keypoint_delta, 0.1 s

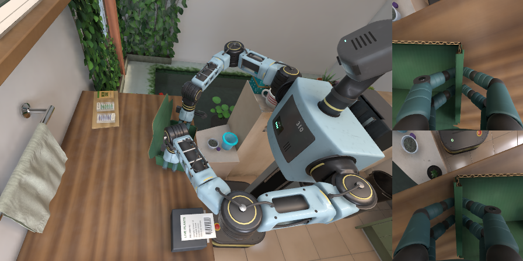R 67 706 593, -2 100 -7, -22 -7 -97, 3, tips 19 -10 127, 19 8 128, -19 9 128, -19 -10 128. L 23 704 391, 0 100 7, -19 7 -98, 3, tips 19 13 127, 19 -6 125, -19 -6 126, -19 12 128. Base. Camera 743, 14 76 63, 98 -18 0

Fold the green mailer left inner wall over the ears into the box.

R499502500500499496502500505t500523486i501470480m501469480r501539461 L495502481510498536508494526t500478488i500529478m500530477r500464474 B500500500
